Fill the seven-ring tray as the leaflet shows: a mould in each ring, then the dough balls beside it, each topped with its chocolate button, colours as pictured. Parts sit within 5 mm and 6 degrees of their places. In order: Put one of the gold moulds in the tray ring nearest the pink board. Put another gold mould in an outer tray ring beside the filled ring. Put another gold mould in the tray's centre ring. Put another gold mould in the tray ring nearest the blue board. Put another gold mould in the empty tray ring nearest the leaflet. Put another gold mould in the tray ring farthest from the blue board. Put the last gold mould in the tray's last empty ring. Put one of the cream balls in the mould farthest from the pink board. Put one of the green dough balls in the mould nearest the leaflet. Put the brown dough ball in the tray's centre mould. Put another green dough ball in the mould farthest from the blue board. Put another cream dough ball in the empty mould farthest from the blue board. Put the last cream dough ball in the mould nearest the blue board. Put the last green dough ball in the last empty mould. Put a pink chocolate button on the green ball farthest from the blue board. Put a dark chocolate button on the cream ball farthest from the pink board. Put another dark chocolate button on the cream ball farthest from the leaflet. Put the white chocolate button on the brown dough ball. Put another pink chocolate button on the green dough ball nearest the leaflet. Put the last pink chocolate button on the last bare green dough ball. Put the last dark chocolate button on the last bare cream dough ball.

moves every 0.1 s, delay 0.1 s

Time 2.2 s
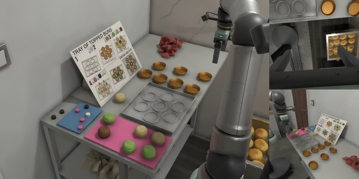C536 R592643510500600500549500587110e579575421

hold
B496500494
B487500479
B477500462
B471499453
B473498456
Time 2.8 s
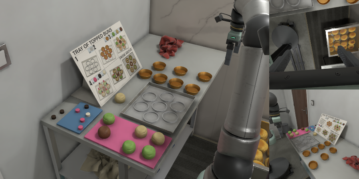C536 R613643504500600500557500582110e591575417

B481499468
hold
hold
hold
hold
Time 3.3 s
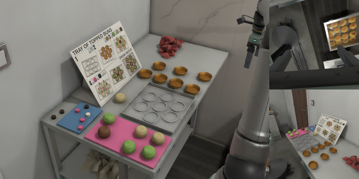C536 R623643500500600500562500579110e597575414

hold
R500501501
R498505507500502500500
R495511515501504501500
R491520526502506502500
R488527535502509502495
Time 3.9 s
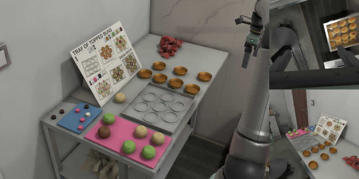C536 R622646505499600501565500576110e598577420

R487532542502510502500
R487533542503510503495
R487532542503510503500
R486531542503511502494
R486532542503511502500
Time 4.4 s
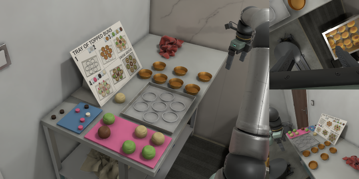C536 R614664527495600505578501562094e599589439

R486532542504510502500
R487532543504510501500
R487532543504511501500
R486532543504511502500
R487532542504510502500
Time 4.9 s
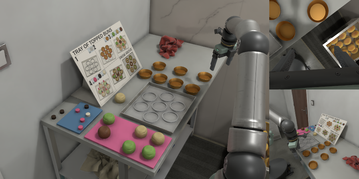C536 R607681551494599512589500545094e597608458

R487532542504510501500
R487531541504510501500
R490531533503508501500
R493529523502506500500
R497523513502503500500
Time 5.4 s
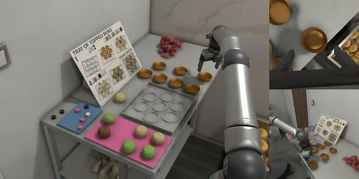C536 R599700572494598519596500528094e593633471

R499515505
R500506501
hold
R500500500
hold
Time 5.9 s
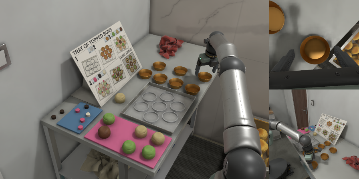C536 R599704573494598520596500528094e593636472

R500501500
R501506500
R502512500
R501514500
R500511500
R500506500
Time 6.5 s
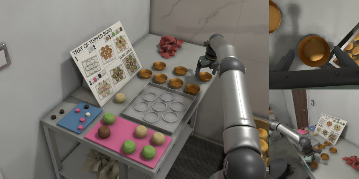C536 R599710573494598520596500528094e594638473

R500503500
hold
hold
R500499500500501500480
hold
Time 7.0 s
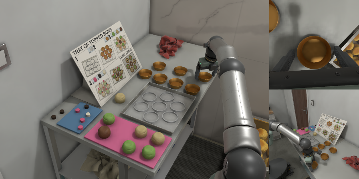C536 R599710573494598520596500527091e594638473

R500500500
hold
R500499500500500500497
R499492499
R496484496
R485480485500499500500
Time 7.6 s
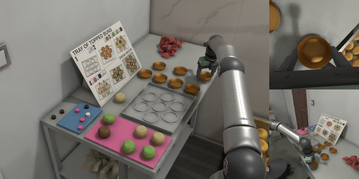C536 R599707572494598520596500527076e593634472

R473481473
R466486465500499500500
R465494462500499500500
R463498462500498500500
R463499461
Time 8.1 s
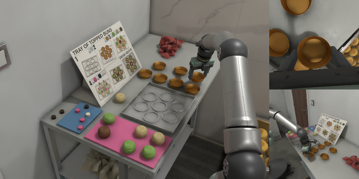C536 R579701552494598521596500529076e584608459

R463500462499499500500
R463500462499499500500
R463500462499499500500
R463500461499499500500
R463500462499498500500
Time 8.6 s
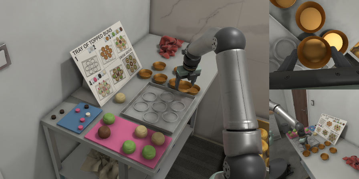C536 R561701533494598520595500531076e575594446

R463500462
R463499462500499500500
R463499462500499500500
R463500462
R463501462499499500500
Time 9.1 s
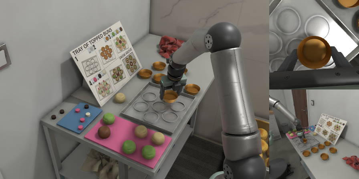C536 R541701511493598520594500533076e565585433

R463500462499498500500
R465500464
R469502468500499500500
R476504475
R486507485
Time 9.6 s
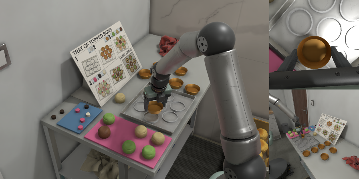C536 R523702493493598520594500535076e558582423

R494509494
R498506499
hold
hold
hold
R501506501
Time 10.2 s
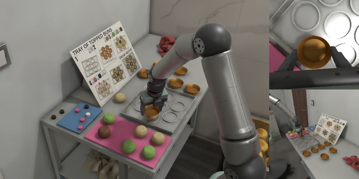C536 R522704491493598520594500535076e556583424

R501512501
R500513501
R500509500
R500506499
R500503500500500500508
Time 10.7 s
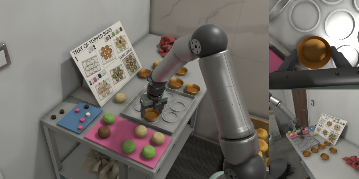C536 R522709491493598519594500535076e554585427

hold
R500499500
R500492500
R501484501
R506475505e515491493
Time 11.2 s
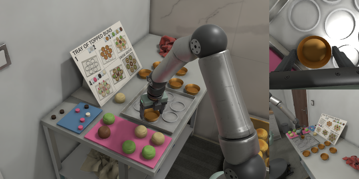C536 R522708492493598519594500535084e555583425

R512471511499500500500e519491495
R523481522497500500500e516498505
R532494530496499499504e514506517
R538500534496500498500e514510522
R538500534496500498506
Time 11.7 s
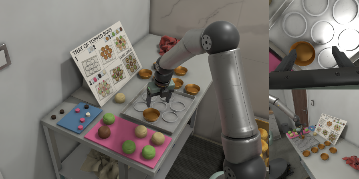C536 R533698502494599515593500536088e564584430

R538500534496500499500
R538501534497500499500
R537501533497500498500
R537500534496500498500
R538500534496500499500
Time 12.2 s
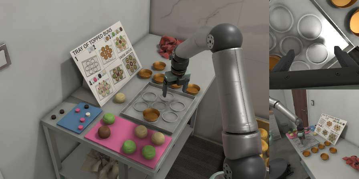C536 R554698521497600508593500536094e572592444

R538501534497500499500
R537501533497500498500
R535502532497500498500
R528509525498500499500
R519517517499500499500
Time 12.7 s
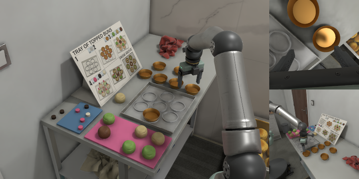C536 R574699540500600501593500536094e579606457

R509517509
R503512503500500500500
R500505500
hold
R499500500
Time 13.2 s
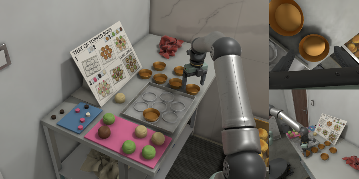C536 R578706543500600500593500536094e580610460

hold
R500501500
R500506500
R500511501
R500512501
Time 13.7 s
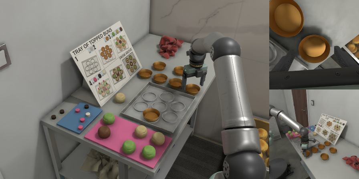C536 R577708543500600500593500536094e580611461

R500510500
R500506500
R500503500
hold
hold
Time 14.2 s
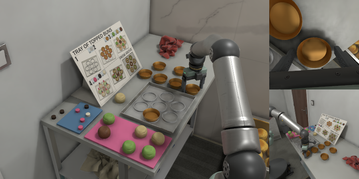C536 R577711543500600500593500536094e580612462

R500500500500500500479
hold
hold
hold
R500498500
R500491500500500500494
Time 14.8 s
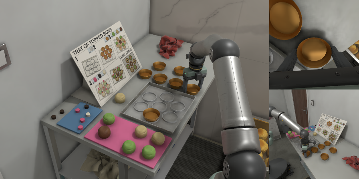C536 R577711543500600500593500536078e580612462

R499482498
R493474489500499500500
R485471478499497500500
R477480467499495500500
R473494459500494500500
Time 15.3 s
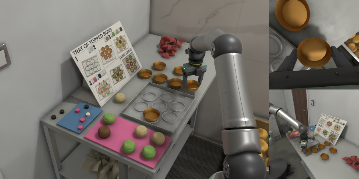C536 R572699534500600500592500540078e577601453

R471500455500493500500
R470499454499493500500
R470499455499494500500
R470500455500494500500
R470500455500493500500
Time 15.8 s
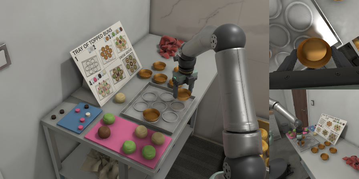C536 R557699511500600500587500550078e572587437

R471501457499494500500
R476506464499495500500
R482512473499496500500
R489513485500498500500
R496511494500499500500
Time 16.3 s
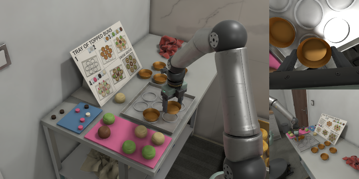C536 R544703492500600500582500558078e568583430

R500507499
hold
hold
hold
R499505500
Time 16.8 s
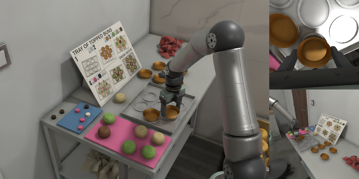C536 R544705491500600500581500558078e567583431

R499510501
R500511501
R500509500
R500505500
R500502500500500500510
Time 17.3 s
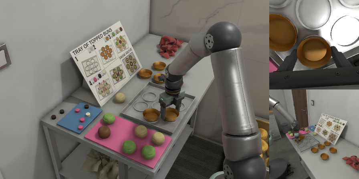C536 R544710492500600500581500558078e566585433

R500500500500500500506
R500500500
hold
R500499500
R500492500
R501483502
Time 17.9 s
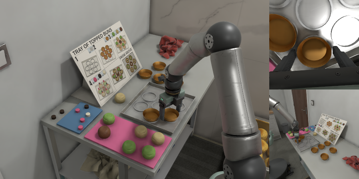C536 R544708492500600500581500558084e566585433

R504479515502501502500
R508480530504503503500
R511488542505504503500
R513496549506504503504
R513500552506504504500
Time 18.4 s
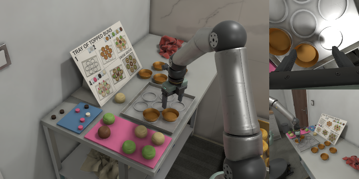C536 R548700509496600507584500554087e570586436

R513500552507504504500
R514500552507504504500
R514501552507504504506e514520525
R513501552507504504500
R513500552508504504500
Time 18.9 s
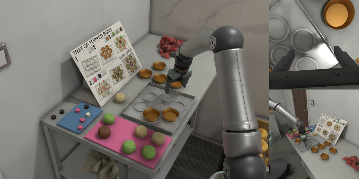C536 R555700538489597519588501547094e576597450

R513500552508504503500
R514500552507504503500
R513500553507504503500
R513500553508504503500
R513501552508504503500
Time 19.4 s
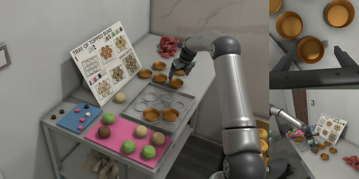C536 R561700564485594531591500542094e580614463

R513501551508504503500
R511502544507504503500
R508504535506503502500
R505507522
R502510510
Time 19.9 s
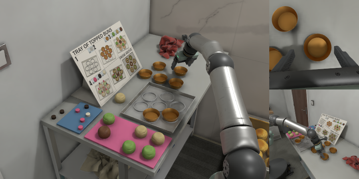C536 R567702587483589543593500536094e582637473

R500506503
hold
hold
hold
R501507500
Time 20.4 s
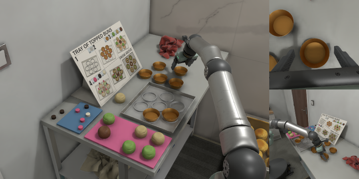C536 R567704588484589543593500536094e582639474

R501512499
R500513499
R500510500
R500507500
R500503500
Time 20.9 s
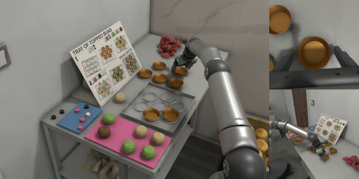C536 R568709588484589543593500536094e582641474

R500500500
hold
R500500500501500500480
hold
hold
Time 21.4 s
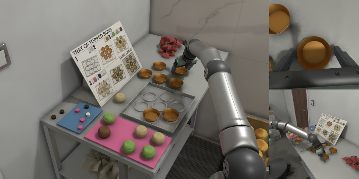C536 R567710588483588544593500536078e582640474

hold
R500496499
R499489498500500500494
R495482490
R488480476
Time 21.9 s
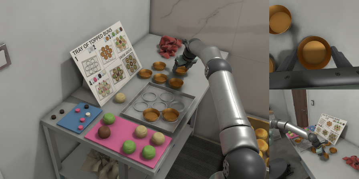C536 R567707587483588544593500536078e582634472

R483481463
R480489456
R478496453
R478499453
R479500454
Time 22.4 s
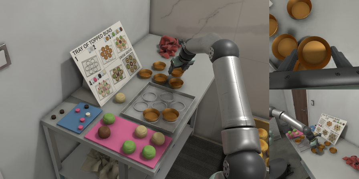C536 R557700566484588545593499536078e578606458

R478501454
R478500453
R478500453
R478500454
R478500454499500500500
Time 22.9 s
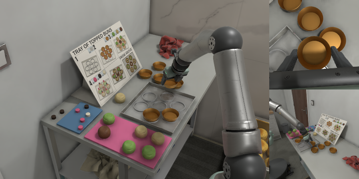C536 R545700540483588545593500536078e571591443

R479500454
R479500455
R481502460
R484504466
R489506477
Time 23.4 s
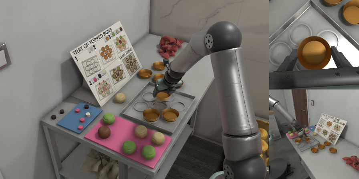C536 R535700516483588544593500535078e564583429

R495508489
R498508497
hold
hold
hold
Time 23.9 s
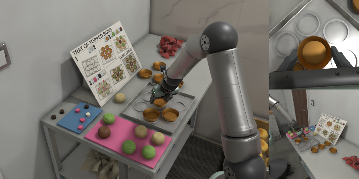C536 R532704511483588544593500535078e562584429

R500505500
R500511499
R500512500
R500509500
R500505500
